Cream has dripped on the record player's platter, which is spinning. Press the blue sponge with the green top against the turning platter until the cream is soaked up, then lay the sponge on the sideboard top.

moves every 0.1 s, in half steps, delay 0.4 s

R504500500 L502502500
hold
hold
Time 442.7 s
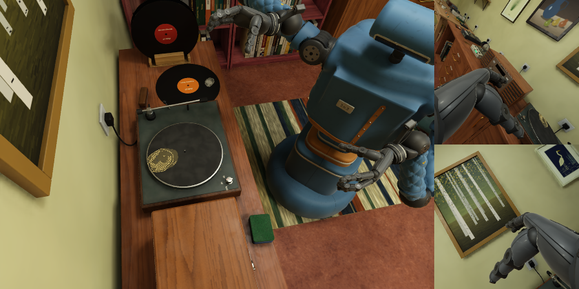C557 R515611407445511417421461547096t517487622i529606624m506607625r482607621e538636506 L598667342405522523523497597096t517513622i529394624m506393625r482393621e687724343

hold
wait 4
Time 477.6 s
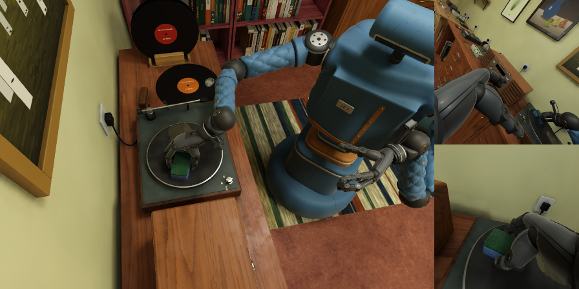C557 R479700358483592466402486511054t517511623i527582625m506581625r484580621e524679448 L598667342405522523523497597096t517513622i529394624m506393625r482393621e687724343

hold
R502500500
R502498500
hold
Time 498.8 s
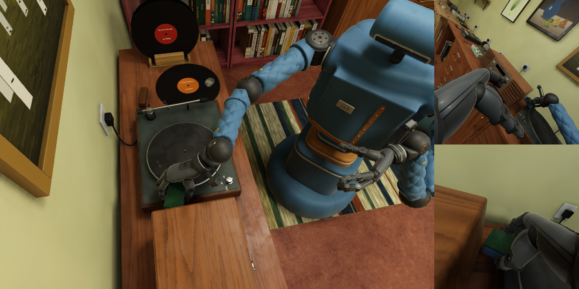C557 R476701330484592466401487511054t517511623i527582625m506581625r484580621e536673418 L598667342405522523523497597096t517513622i529394624m506393625r482393621e687724343

R577454535500494500500e475498544
R591462532500492500500e480498538
R599470529500490500500e487500527
R604478523500490498500
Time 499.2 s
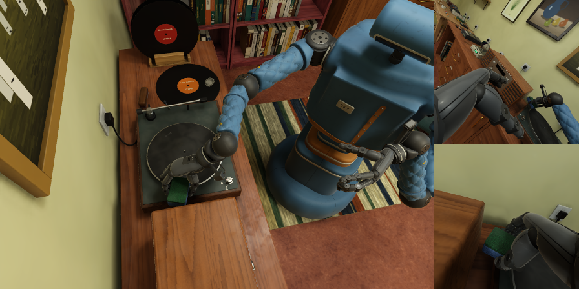C557 R482694335484592465401486510054t517511623i527582625m506581625r484580621e532673424 L598667342405522523523497597096t517513622i529394624m506393625r482393621e687724343

R607484518500490498500
R610492508502490498500
R611500500502488498500
R608512490500488500500e515508469
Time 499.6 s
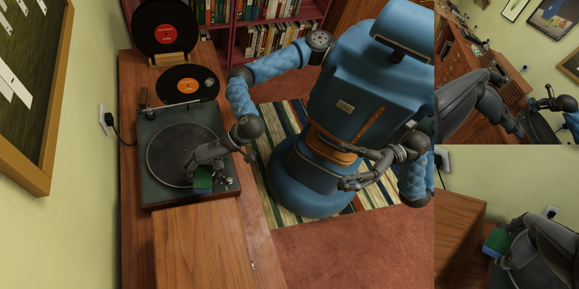C557 R500687340485592464401486504054t517511623i527582625m506581625r484580621e529673431 L598667342405522523523497597096t517513622i529394624m506393625r482393621e687724343

R603524479500486500500e520512464
R590542468500486498500e526520461
R575558458500486498500e528528461
R552574451500486500500e528532469
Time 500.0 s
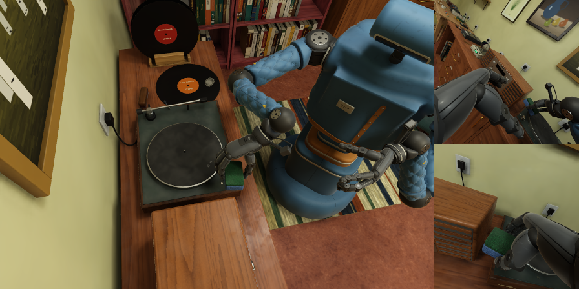C557 R524686342488592463401486496054t517511623i527582625m506581625r484580621e530675430 L598667342405522523523497597096t517513622i529394624m506393625r482393621e687724343

R528584451500488500500e524536479
R507582458500490500500e519534488
R496580465e517532494
R490570477498498500500e513526495
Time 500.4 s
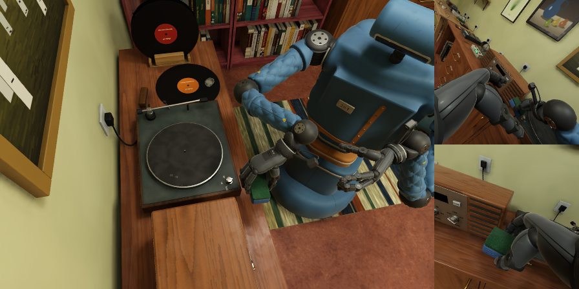C557 R543699332493593463402486485054t517511623i527582625m506581625r484580621e536682421 L598667341405522523523497597096t517513622i529394624m506393625r482393621e687724343

R493556487
R495542493
R498528498
R500516502
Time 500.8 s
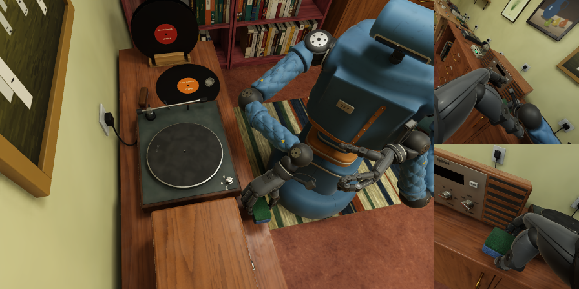C557 R543715324495593463403487480054t517511623i527582625m506581625r484580621e540688419 L598667341405522523523497597096t517513622i529394624m506393625r482393621e687724343

hold
hold
hold
hold
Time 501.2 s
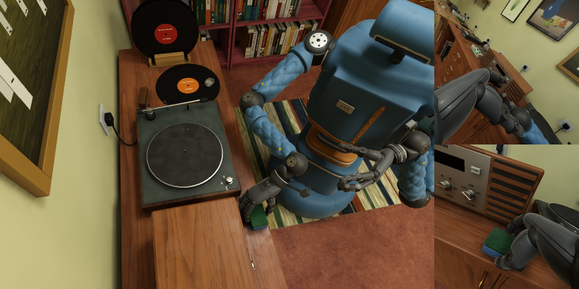C557 R543723323495592462403487480054t517511623i527582625m506581625r484580621e541692419 L598667341405522523523497597096t517513622i529394624m506393625r482393621e687724343

Rt499504500i500498500
Rt500501500i500499500m500499500
Rt500499500i500501500m500501500r500501500
Rt500499500
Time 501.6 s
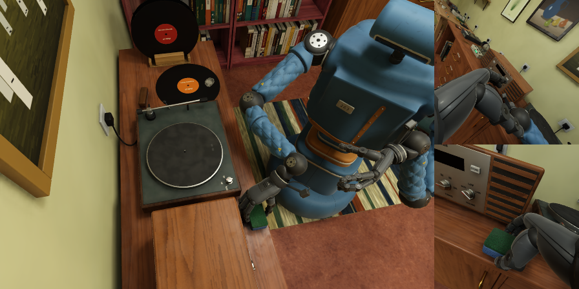C557 R542723323495592462403487480053t517511623i527582625m506581625r484580621e541692420 L598667342405522523523497597096t517513622i529394624m506393625r482393621e687724343

Rt500498500i500502500m500502500r500502500
Rt500498500i500503500m500503500r500503500
Rt500495500i500505500m500506500r499507500
Rt500491500i501510500m500511500r499511500
